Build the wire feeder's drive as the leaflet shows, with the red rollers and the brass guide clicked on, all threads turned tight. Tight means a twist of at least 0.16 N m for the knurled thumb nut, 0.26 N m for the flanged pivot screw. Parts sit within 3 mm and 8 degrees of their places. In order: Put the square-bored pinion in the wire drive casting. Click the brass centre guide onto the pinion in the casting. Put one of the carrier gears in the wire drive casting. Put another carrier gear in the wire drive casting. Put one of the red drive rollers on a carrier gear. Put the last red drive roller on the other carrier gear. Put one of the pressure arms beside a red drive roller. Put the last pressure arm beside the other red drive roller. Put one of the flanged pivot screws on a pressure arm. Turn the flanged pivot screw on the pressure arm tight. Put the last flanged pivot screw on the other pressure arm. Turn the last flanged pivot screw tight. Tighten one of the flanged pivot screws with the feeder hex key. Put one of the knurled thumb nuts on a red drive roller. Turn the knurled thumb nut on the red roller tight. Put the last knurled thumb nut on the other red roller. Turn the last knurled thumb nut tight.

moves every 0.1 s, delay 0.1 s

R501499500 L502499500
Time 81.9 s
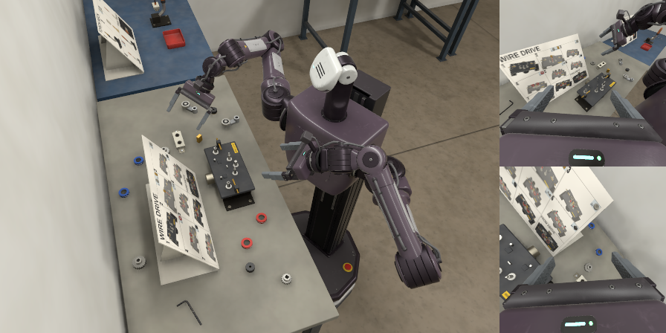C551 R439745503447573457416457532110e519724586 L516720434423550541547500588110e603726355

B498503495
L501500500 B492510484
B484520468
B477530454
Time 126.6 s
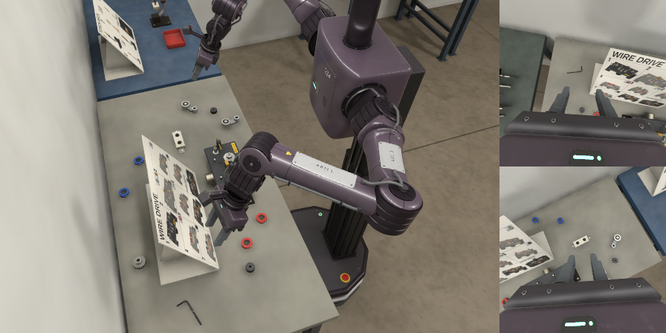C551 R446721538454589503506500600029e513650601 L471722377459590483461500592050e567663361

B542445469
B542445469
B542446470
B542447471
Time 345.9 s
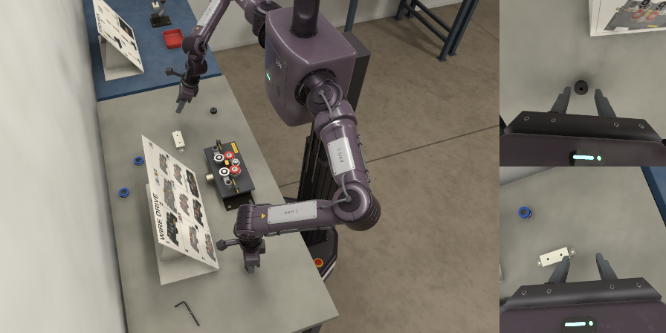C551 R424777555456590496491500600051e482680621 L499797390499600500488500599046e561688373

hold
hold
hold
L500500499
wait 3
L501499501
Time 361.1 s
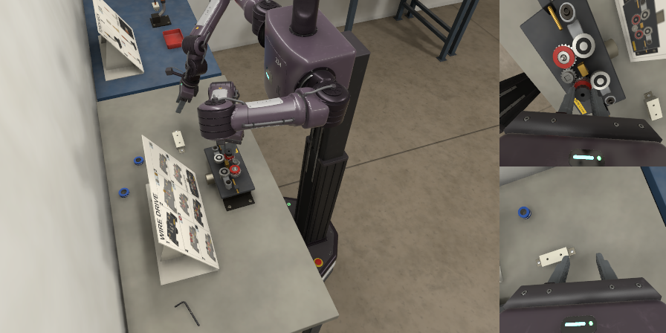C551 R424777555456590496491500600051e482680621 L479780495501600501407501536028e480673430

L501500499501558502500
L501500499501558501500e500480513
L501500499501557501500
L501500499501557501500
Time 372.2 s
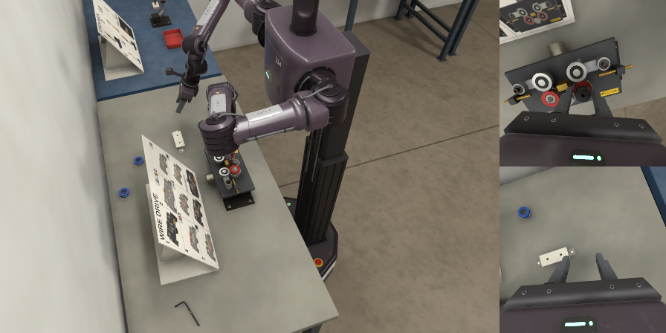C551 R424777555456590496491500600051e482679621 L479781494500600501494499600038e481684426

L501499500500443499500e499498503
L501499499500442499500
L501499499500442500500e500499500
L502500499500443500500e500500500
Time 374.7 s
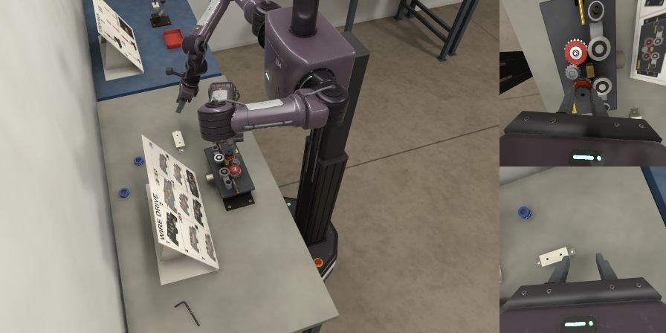C551 R424777555456590496491500600051e482680621 L479781495501600501400501503028e480675429

L501500499500558501500
L501500499501557501500
L501500499501557501500e501479513
L501500499501558502500
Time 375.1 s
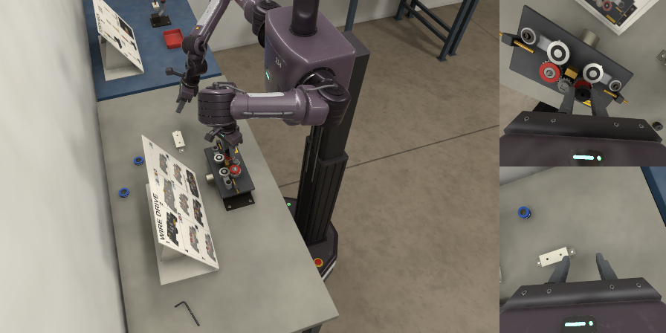C551 R424777555456590496491500600051e482680621 L479781495501600500439500579028e479667434

L501500499501558502500e501488509
L501500499501557501500e500496503
L501500499501557501500e500500500
L501500499501558501500e500503498
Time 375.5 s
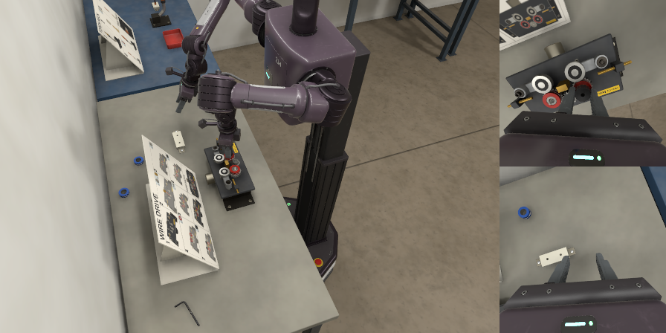C551 R424777555456590496491500600051e482679621 L479781494501600500523500597028e480661439

L501500499501558501500e500501500
L501500499501557501500e500500500
L501500499501557501500e500502499
L501500500500557501500e500500501
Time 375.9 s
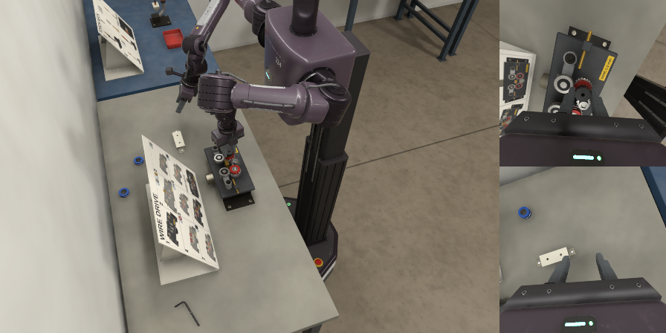C551 R424777555456590496491500600051e482680621 L479781494500600500590500543028e480661439

L501500500500558501500e500501501
L501500500501558501500e500500500
L501500500501557501500e500500501
L502500500500558501500e499503499
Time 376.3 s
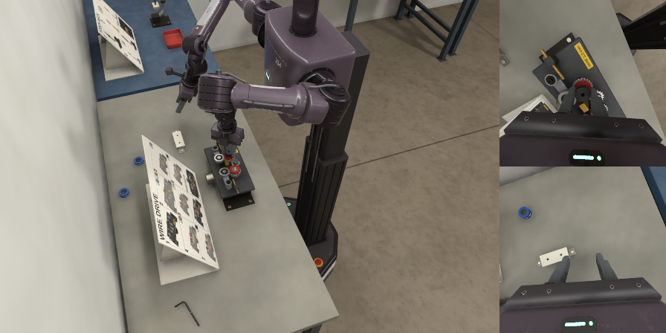C551 R424777555456590496491500600051e482680621 L479781494500600501591500458028e480660439

L502500499500558501500
L502500499501553501510
L502500499501533501500
hold
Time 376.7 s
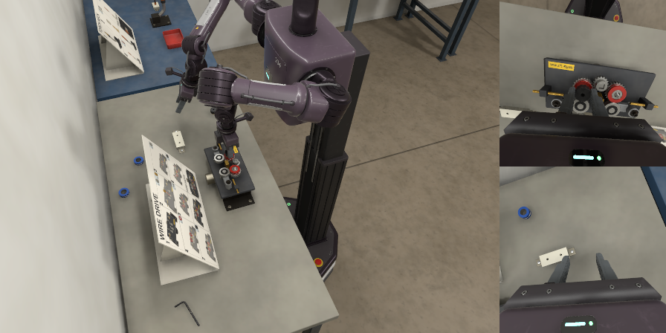C551 R424777555456590496491500600051e482680621 L479781494500600501532500405028e480658442

L502500499500502500500
hold
hold
hold
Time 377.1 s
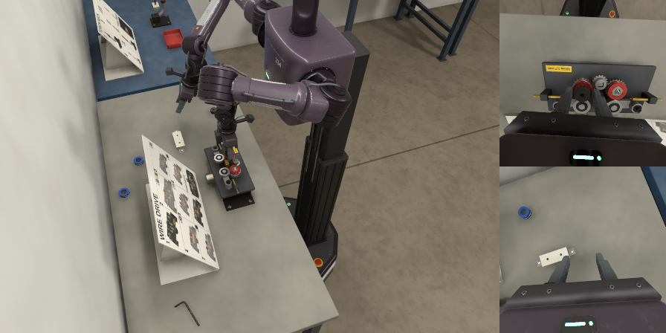C551 R424777555456590496491500600051e482680621 L479781494501600500528500404038e480657443

hold
hold
L501500500501476500500
L501500500501451500500
L501499499500444500500
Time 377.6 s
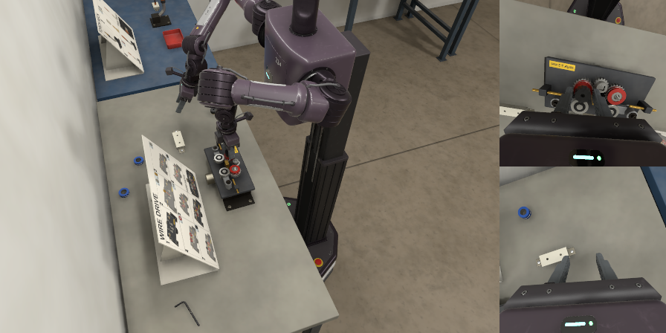C551 R424777556456590496491500600051e482680621 L479781495500600501551501414038e480658441

L501499498500444500500
L501500499500443500500
L501500500500443500500
L501499500500444499500
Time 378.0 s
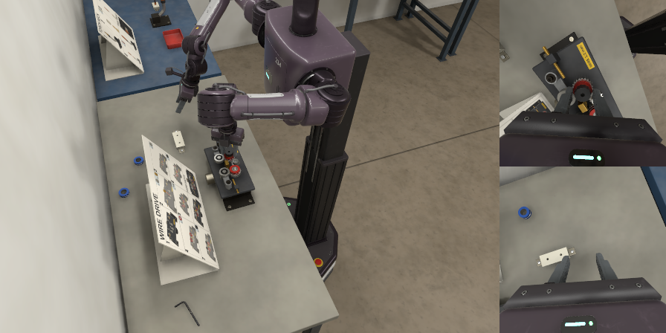C551 R424777555456590496491500600051e482680621 L479781494500600501599500484038e479667434

L501499500500444499500
L502500499500443500500
L502500499500443500500
L501499499500444500500
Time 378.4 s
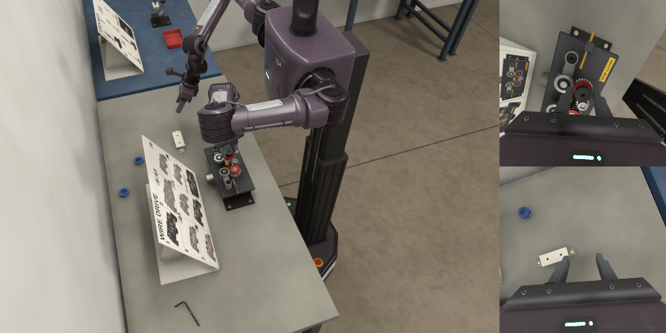C551 R424777555456590496491500600051e482680621 L479781494500600501575499566038e480676429

L501499499500444499500
L501500499500443499500e502514498
L501500500499443500500e499502502
L501499500500444500500e500502502
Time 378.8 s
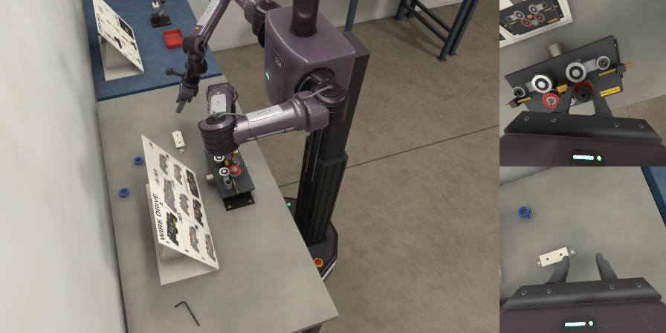C551 R424777555456590496491500600051e482680621 L479781494500600501498499600038e481684426

L502499500500444500500e500500500
L502500499500443499500e500501501
L501500499500443499500e500502500
L501499499500444500500e500502501
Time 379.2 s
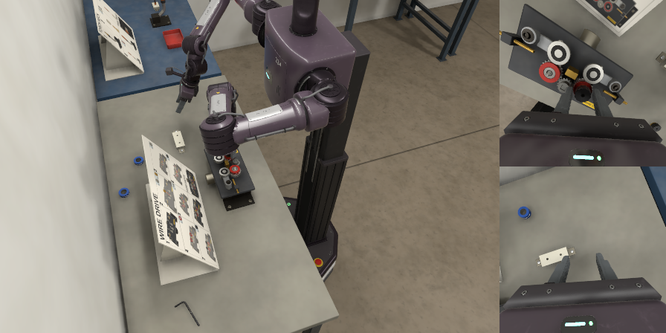C551 R424777555456590496491500600051e482680621 L479781494500600501422500563038e481684426

L501499499500444500500e499497503
L502500500500443499500e500501500
L502499500500443499500e500501500
L502500499500443500500e500501500
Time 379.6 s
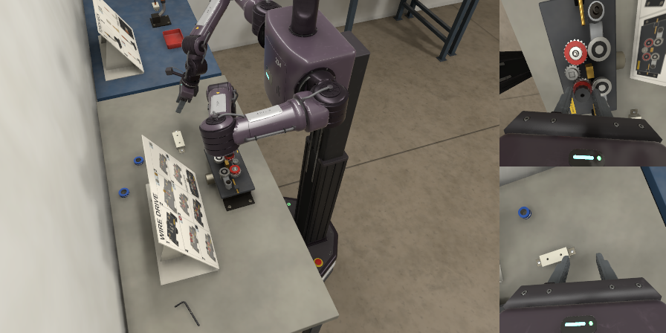C551 R424777555456590496491500600051e482680621 L479781495500600501402501481038e481684426

L501500499500448500462e500501500
L501499500500468500500
L501499500500489500500e499497502
hold
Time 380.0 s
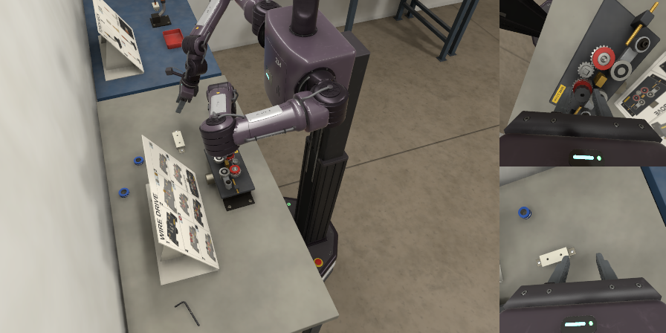C551 R424777555456590496491500600051e482680621 L479781494500600501431500428034e481685426

hold
hold
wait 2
L501499499500524500500
L501500499500547500500
